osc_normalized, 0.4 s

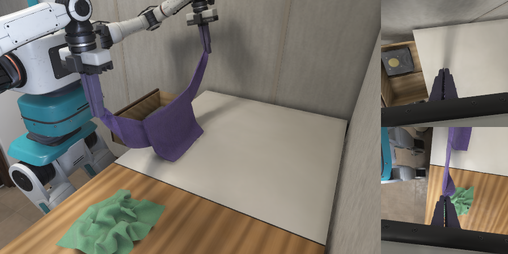R 352 -175 1068, 4 -1 -100, 99 -12 4, 4. L 430 481 1068, 22 -3 -97, 97 -12 22, 3. Base. Camera 841 -700 1417, -33 79 -51, 92 38 -1

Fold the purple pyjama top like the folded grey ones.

[-0.307, 0.041, -0.103, 0.019, 0.193, 0.012, 0.98, -0.311, 0.044, -0.099, 0.002, 0.055, 0.012, 1.00, 0.000, 0.000, 0.000]
